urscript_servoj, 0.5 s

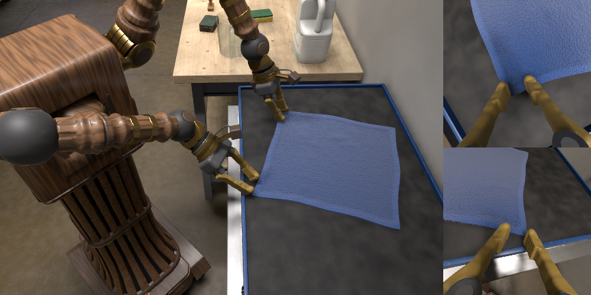R joints 113 -18 62 85 55 54 -78, 502 214 985, 72 32 -61, 41 -91 1, 25. L joints 158 16 -31 126 49 -4 -57, 394 464 980, 37 18 -91, 43 -90 0, 26. Torso joints 384. Camera 804 -142 1613, -50 45 -74, 70 72 -3
servoj([1.9743, -0.3127, 1.0783, 1.4782, 0.9608, 0.9417, -1.3555]) # right
rq_move(191) # right
servoj([2.7537, 0.2723, -0.5397, 2.1939, 0.8477, -0.0729, -0.9888]) # left
rq_move(188) # left
set_torso([0.384])

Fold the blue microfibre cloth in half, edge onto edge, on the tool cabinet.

servoj([1.9728, -0.3308, 1.0844, 1.4645, 0.9740, 0.9437, -1.3602]) # right
rq_move(231) # right
servoj([2.7434, 0.2659, -0.5210, 2.1945, 0.8537, -0.0668, -0.9799]) # left
rq_move(234) # left
